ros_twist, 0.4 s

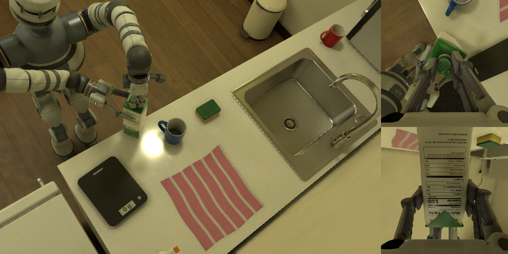R 426 123 171, 81 56 -17, -57 82 0, 65. L 437 132 246, 0 0 -100, 90 -44 0, 25. Camera 912 -219 1284, -25 38 -89, 59 79 18

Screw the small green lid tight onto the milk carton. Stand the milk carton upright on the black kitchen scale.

right_twist: {linear: {x: 0.000, y: 0.000, z: 0.000}, angular: {x: 0.00, y: 0.00, z: 0.00}}
right_gripper: {position: 0.060}
left_twist: {linear: {x: 0.000, y: 0.000, z: -0.001}, angular: {x: 0.01, y: 0.00, z: -1.41}}
left_gripper: {position: 0.016}
